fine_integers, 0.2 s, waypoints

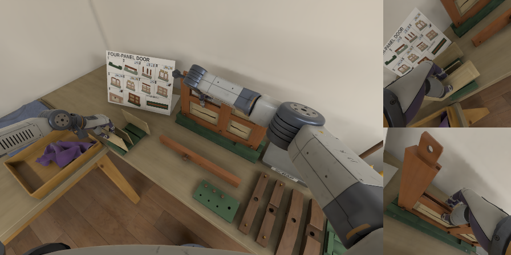R 705 -14 187, 1 0 -100, 87 -49 1, 18, tips 15 35 126, 21 68 128, 3 68 129, -10 41 66, -21 39 60. L 546 410 110, 4 -1 -100, -86 51 -4, 4, tips 15 -38 125, 19 -58 126, 4 -57 125, -10 -40 66, -22 -39 59. Base. Head 4 50. Camera 126 6 697, 64 5 -77, 7 -100 0
70496,-1399,18660,27057,15834,92,1821,1504,3513,12565,2101,6848,12803,270,6819,12896,-968,4051,6591,-2126,3904,5986,54637,41026,10994,-15500,27043,-469,429,1497,-3804,12478,1925,-5773,12557,373,-5693,12534,-960,-4020,6617,-2151,-3922,5924,0,0,0,710,8744

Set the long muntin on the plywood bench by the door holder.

70550,-1404,21747,27066,15820,98,449,1632,6177,11564,2067,5698,12576,358,5668,12512,-969,4053,6594,-2146,3870,5969,54682,40903,10087,-14854,27220,-766,0,1636,-6771,11132,1999,-4327,11985,452,-4651,12040,-968,-3980,6636,-2137,-3868,5921,-13,-6,-4,715,8742
